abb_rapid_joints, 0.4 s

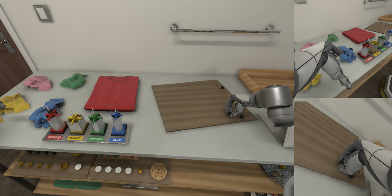R joints 71 109 -114 118 22 -21 92, 500 -563 27, 4 4 -100, 97 -22 3, 10, tips 16 36 134, 26 62 135, 7 62 134, -11 44 68. L joints 42 64 -7 70 103 -93 -14, 640 489 147, -26 -42 -87, -85 53 0, 104, tips 9 10 133, 25 -112 135, 7 -113 135, -11 -113 131. Torso joints 627. Base. Head -15 40. Camera 137 -22 536, 74 -20 -64, -26 -97 0
T_ROB_R: MoveAbsJ [70.6,108.5,-114.1,118.3,21.8,-20.8,92.3], vmax, fine, tool0;
T_ROB_R: g_MoveTo 9.9;
T_ROB_R: Set_thumb [16.2,36.1,133.7];
T_ROB_R: Set_index [26.0,62.1,135.0];
T_ROB_R: Set_middle [7.1,62.3,134.4];
T_ROB_R: Set_ring [-10.6,43.6,67.6];
T_ROB_L: MoveAbsJ [41.9,63.9,-7.2,70.0,103.4,-92.5,-14.3], vmax, fine, tool0;
T_ROB_L: g_MoveTo 103.7;
T_ROB_L: Set_thumb [8.8,9.9,133.1];
T_ROB_L: Set_index [24.9,-112.5,134.8];
T_ROB_L: Set_middle [6.5,-112.6,135.3];
T_ROB_L: Set_ring [-11.4,-113.2,131.3];
Set_torso [627.4];
Set_base [0.0,0.0,0.0];
Set_head [-14.9,39.8];

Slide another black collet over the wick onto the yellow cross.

T_ROB_R: MoveAbsJ [71.8,109.5,-113.4,119.7,26.2,-22.0,88.3], vmax, fine, tool0;
T_ROB_R: g_MoveTo 0.0;
T_ROB_R: Set_thumb [16.3,45.6,130.7];
T_ROB_R: Set_index [25.1,57.8,133.5];
T_ROB_R: Set_middle [6.1,57.3,133.4];
T_ROB_R: Set_ring [-10.6,44.6,62.5];
Set_base [-0.1,-0.1,0.0];
